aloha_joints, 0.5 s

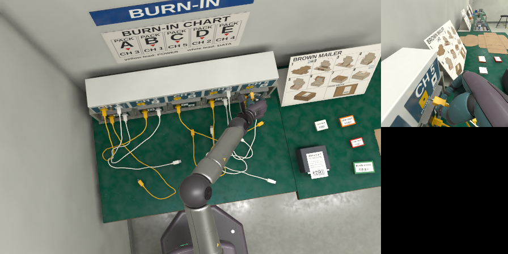R joints -3 58 -38 81 -13 5 110, 705 -304 202, 65 -1 -76, -1 -100 0, 3, tips 15 34 124, 16 60 125, 7 45 63, -10 42 56, -22 41 51. Torso joints 698. Base. Camera 363 34 1581, 18 -4 -98, -17 -99 0
[-0.052, 1.006, -0.668, 1.407, -0.226, 0.090, 1.923, 0.03, 0.015, 0.034, 0.124, 0.016, 0.060, 0.125, 0.007, 0.045, 0.063, -0.010, 0.042, 0.056, -0.022, 0.041, 0.051, 0.698, 0.000, 0.000, 0.000]

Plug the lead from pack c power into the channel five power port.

[-0.018, 0.996, -0.620, 1.375, -0.246, 0.133, 1.883, 0.00, 0.017, 0.049, 0.119, 0.018, 0.046, 0.121, 0.007, 0.045, 0.063, -0.010, 0.042, 0.056, -0.021, 0.041, 0.051, 0.698, 0.000, 0.000, 0.000]
